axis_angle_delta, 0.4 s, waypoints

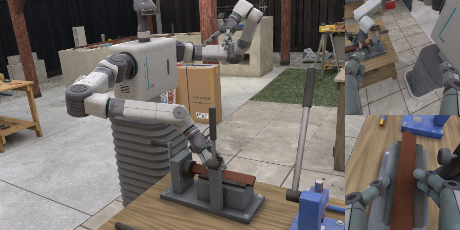R 609 -387 136, 69 -3 -72, 13 -98 17, 44, tips 0 -31 146, 12 26 146, -12 34 147. L 380 57 514, -31 -72 -62, -92 40 -1, 126, tips 0 75 145, 12 -74 147, -12 -74 147. Camera 1112 -1353 704, -55 77 -31, 83 56 -9

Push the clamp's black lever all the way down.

right position: -3.1 -1.0 3.9; rotation: -0.80 0.02 0.60 7.0; gripper: 6.8; thumb: 0.0 -1.5 0.0; index: 0.0 1.8 0.1; middle: 0.0 1.1 -0.1
left position: -0.1 0.0 0.1; rotation: -0.46 -0.88 -0.15 0.1
